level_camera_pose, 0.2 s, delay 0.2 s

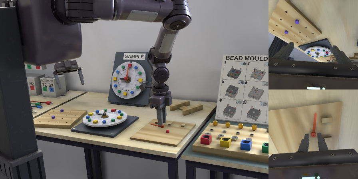R 80 534 1363, 0 100 0, 50 0 87, 23. L -349 427 1680, 26 84 -48, 88 0 48, 110. Base. Camera 571, -2 27 96, 100 7 0
R520633591500600500550500587023 L413607670526584452588500548110 B500500500

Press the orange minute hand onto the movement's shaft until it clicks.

R520636591500600500550500587000
